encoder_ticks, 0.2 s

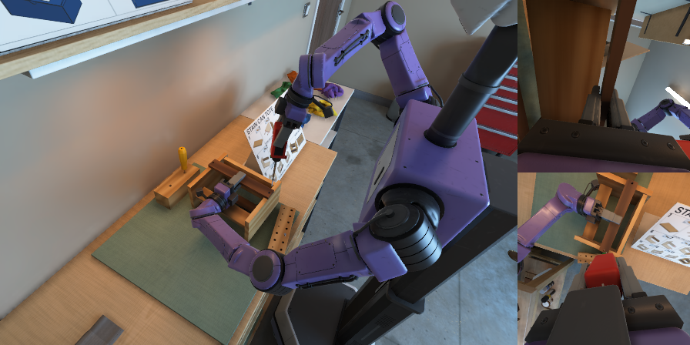R joints 137 20 69 109 -38 -79 75, 418 21 400, 23 12 -97, 46 -89 0, 46. L joints 43 23 120 54 126 85 -45, 537 12 158, -10 -99 6, 1 6 100, 16. Torso joints 846. Base. Camera 218 633 874, 27 -66 -70, -89 -45 9
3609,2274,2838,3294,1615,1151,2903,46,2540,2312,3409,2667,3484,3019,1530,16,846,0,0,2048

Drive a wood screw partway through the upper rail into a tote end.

3609,2274,2838,3292,1616,1150,2902,36,2545,2318,3399,2694,3471,2976,1566,0,846,0,0,2048
